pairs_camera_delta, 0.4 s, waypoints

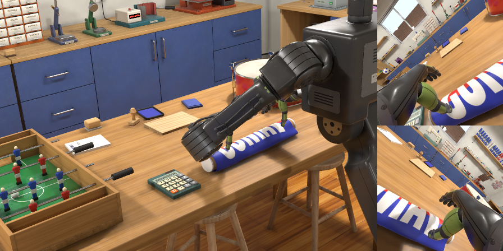R 318 -32 1988, -11 81 57, -61 -51 60, 83, tips 15 -2 124, 21 96 126, 4 96 125, -13 97 122, -27 97 106. L 103 46 1842, -12 81 57, 62 51 -60, 83, tips 15 2 125, 21 -96 125, 4 -96 125, -13 -96 122, -27 -95 107. Base. Camera 851, -6 -92 -39

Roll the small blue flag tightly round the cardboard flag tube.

R: position x=-1 y=+15 z=+2 rotation rx=-11.4 ry=+2.0 rz=-9.1 grip=+1 thumb thumb_x=+0 thumb_y=+0 thumb_z=+0 index index_x=+0 index_y=-1 index_z=+0 middle middle_x=+0 middle_y=-1 middle_z=+0 ring ring_x=+0 ring_y=+0 ring_z=+0 little little_x=+0 little_y=+0 little_z=+0 | L: position x=+10 y=+17 z=-7 rotation rx=-11.9 ry=+2.1 rz=-10.3 grip=+1 thumb thumb_x=+0 thumb_y=+0 thumb_z=+0 middle middle_x=+0 middle_y=+0 middle_z=+0 ring ring_x=+0 ring_y=+1 ring_z=+0 little little_x=+0 little_y=-2 little_z=+0 | base forward=+0 left=+0 turn_left=+0.0
